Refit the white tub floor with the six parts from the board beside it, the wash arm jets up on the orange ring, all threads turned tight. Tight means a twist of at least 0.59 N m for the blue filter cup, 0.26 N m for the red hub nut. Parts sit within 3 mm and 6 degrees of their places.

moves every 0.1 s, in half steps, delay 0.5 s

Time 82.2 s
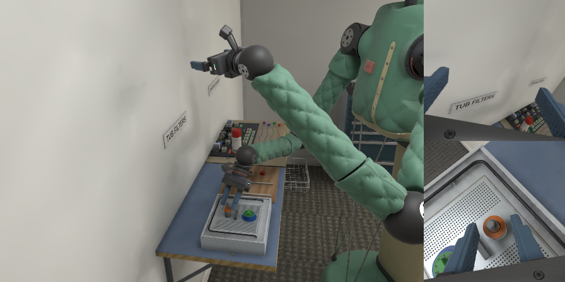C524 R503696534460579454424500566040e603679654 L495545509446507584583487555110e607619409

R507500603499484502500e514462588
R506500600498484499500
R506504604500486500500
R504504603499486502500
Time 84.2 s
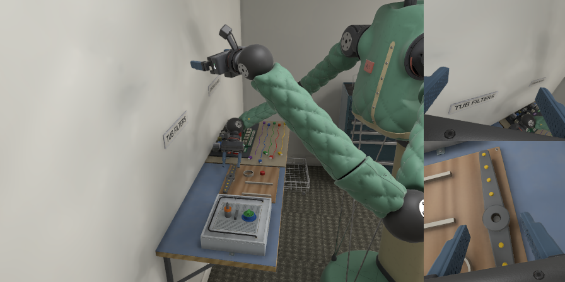C524 R509703627485576437403500523064e622639730 L495545510446507584583487555110e607620409

R502496497
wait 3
R502506494
R499514487
R496526481
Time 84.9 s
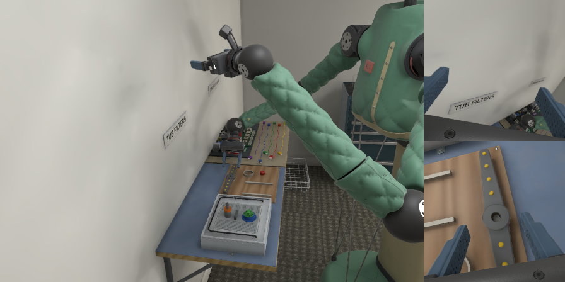C524 R509703626485576437403500523064e622639730 L495545510446507584583487555110e607620409

R496536476
R496536476
R499528480
R499516487
R500508493
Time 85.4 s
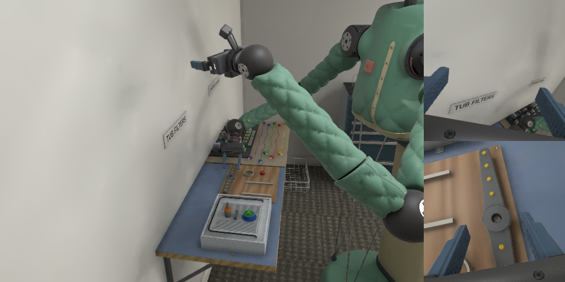C524 R509706625485576437403500523064e621642727 L495545510446507584583487555110e607620409

hold
hold
R501496498500500500460
R501496498500500500460
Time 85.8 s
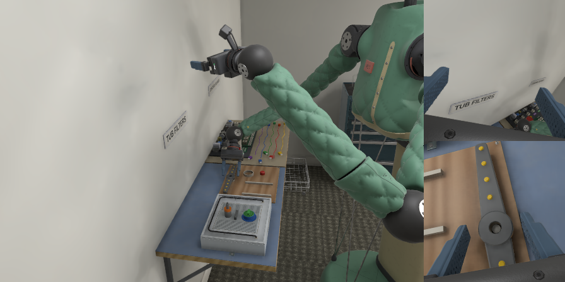C524 R508713620485576437403500523064e620646723 L495545510446507584583487555110e607620409

R503496499500500500460
R503498499500500500460
R503498499502500501490
R501498498502500501490
R501498498500500500490
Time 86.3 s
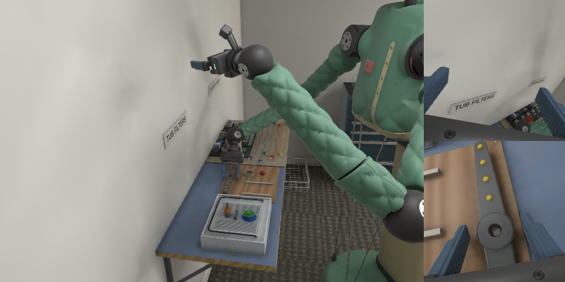C524 R508714619485576437403500523064e620647722 L495545510446507584583487555110e607620409

hold
hold
hold
hold
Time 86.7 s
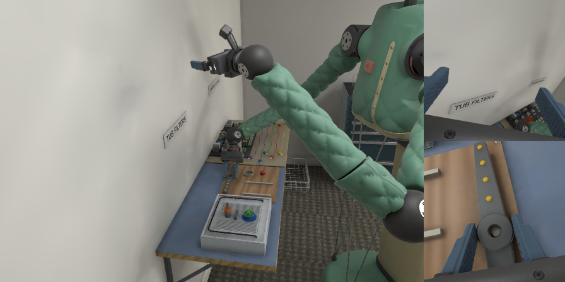C524 R508714620485576437403500523043e620647722 L495545510446507584583487555110e607620409

R502486497
R501470491
R499448473
R499434451
R500430431e465516470
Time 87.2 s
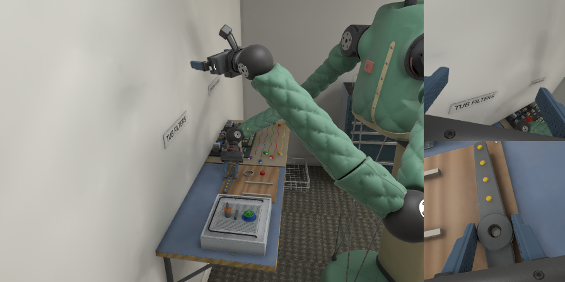C524 R508714620485576437403500523043e620647722 L495545510446507584583487555110e607620409

R497432417e459526456
R495442409
R495444401
R495454401
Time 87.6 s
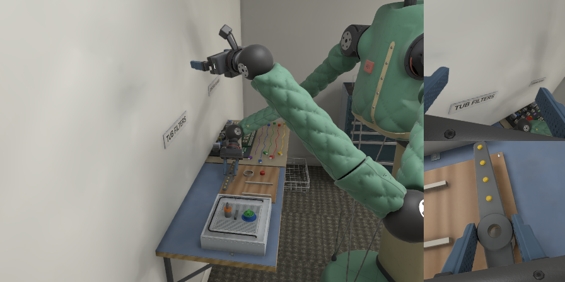C524 R507707616485576437403500523043e618646723 L495545510446507584583487555110e607620409

R495458399
R496464397
R495468394
R495472394e451536411
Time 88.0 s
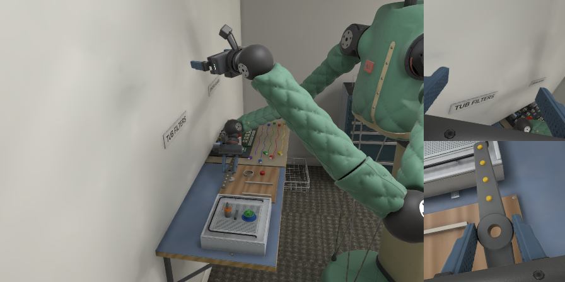C524 R506694597485577437403500523043e611649716 L495545510446507584583487555110e607620409

R495472394e453534404
R497478395
R496482397
R496490400
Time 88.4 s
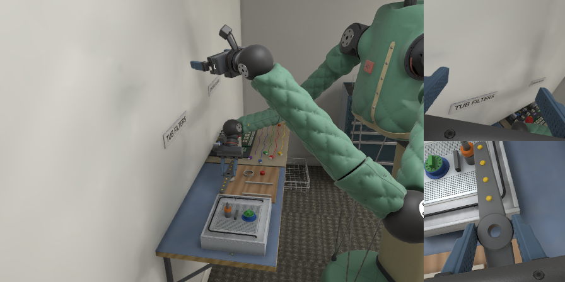C524 R505685572485577437403500523043e598657699 L495545509446507584583487555110e607620409

R496500411
R498514430
R499522454
R500522474
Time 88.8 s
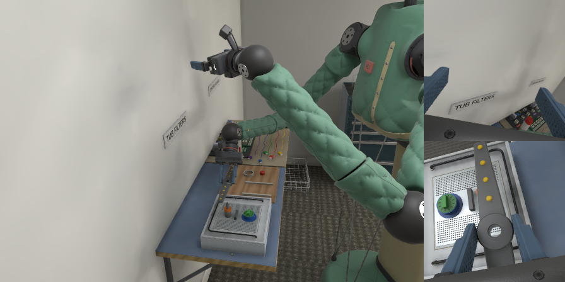C524 R503681548485577437403500523043e589663680 L495545509446507584583487555110e607620409

R500514493
R503506499
hold
hold
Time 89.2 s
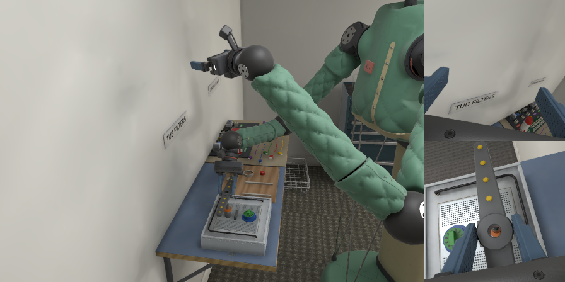C524 R502684532485577437403500523043e585666666 L495545509446507584583487555110e607620409

hold
hold
hold
R500496507
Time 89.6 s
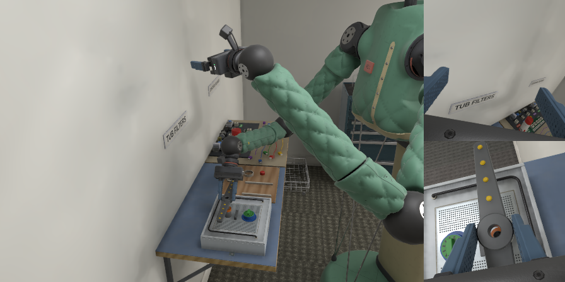C524 R502687530485576437403500523043e585667665 L496545509446507584583487555110e607619409

hold
hold
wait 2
R503498502498500499500
R503500502
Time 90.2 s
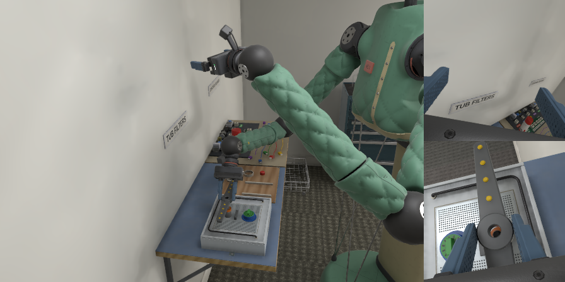C524 R502687531485577437403500523043e585666665 L495545509446507584583487555110e607620409

R503506502
R503512502
R503518502
R502522501
R502522501e507510486
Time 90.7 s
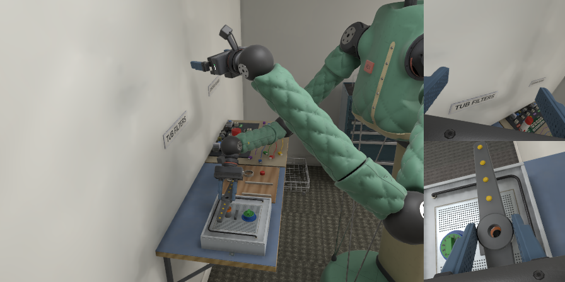C524 R502687531486576437403501523043e585667665 L495545509446507584583487555110e607620409

R502520501e507508486
R501514503
R502506504
R503502502
